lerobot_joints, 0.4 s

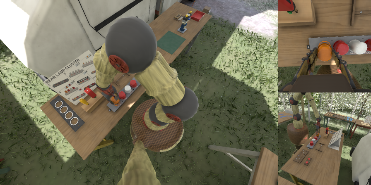R joints -25 -5 41 117 0 27 12, 365 156 107, -1 0 -100, 23 -97 0, 56. Torso joints 270. Base. Camera 20 158 897, 31 -24 -92, -60 -80 0
{"j1.pos": -24.9, "j2.pos": -4.6, "j3.pos": 41.4, "j4.pos": 117.0, "j5.pos": 0.0, "j6.pos": 26.5, "j7.pos": 11.6, "grip.pos": 42, "t1.pos": 269.6, "forward.pos": 0.0, "left.pos": 0.0, "turn_left.pos": 0.0}

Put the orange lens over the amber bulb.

{"j1.pos": -24.8, "j2.pos": -1.2, "j3.pos": 44.3, "j4.pos": 115.5, "j5.pos": 0.0, "j6.pos": 21.5, "j7.pos": 11.5, "grip.pos": 40, "t1.pos": 269.6, "forward.pos": 0.0, "left.pos": -0.1, "turn_left.pos": 0.0}
